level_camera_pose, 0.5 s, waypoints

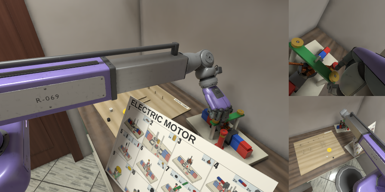R 263 450 487, -1 100 0, 46 1 -89, 16, tips 15 23 122, 15 73 123, 6 35 85, -8 31 76, -18 32 67. Base. Camera 584, -2 57 82, 100 3 0
R566612372499600500546501411016t500500500i500500500m500500500r500500500l500500500 B500500500

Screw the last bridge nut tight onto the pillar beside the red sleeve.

R566613372500600500598500483016m500501502r500500501l500500504
